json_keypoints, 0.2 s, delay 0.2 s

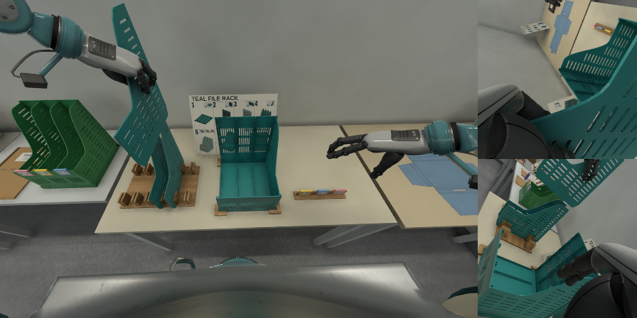R 348 -309 340, 10 15 -98, 48 86 18, 96, tips 15 -12 123, 21 106 124, 4 106 125. L 535 235 457, 51 2 -86, -6 100 -1, 0, tips 15 -40 125, 23 -52 126, 4 -54 125. Base. Camera 118 -3 681, 60 -2 -80, -4 -100 0
{"right": {"points": [335.2, -326.9, 458.0, 319.8, -358.9, 329.5, 375.5, -259.3, 350.4], "thumb": [15.0, -12.0, 123.1], "index": [21.2, 105.6, 124.2], "middle": [4.1, 106.3, 125.3]}, "left": {"points": [474.9, 232.3, 560.3, 534.9, 245.0, 456.7, 536.0, 225.0, 456.8], "thumb": [15.3, -39.8, 124.6], "index": [22.9, -51.6, 125.9], "middle": [3.6, -54.0, 124.7]}, "base": [0.0, 0.0, 0.000]}

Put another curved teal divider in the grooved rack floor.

{"right": {"points": [335.2, -327.0, 457.6, 319.8, -358.9, 329.1, 375.6, -259.3, 350.1]}, "left": {"points": [473.9, 128.3, 557.4, 533.8, 141.6, 453.8, 535.1, 121.6, 454.0], "thumb": [17.0, -57.7, 117.9], "index": [19.9, -38.6, 119.9], "middle": [4.6, -49.0, 122.7]}, "base": [-0.2, 0.2, 0.000]}
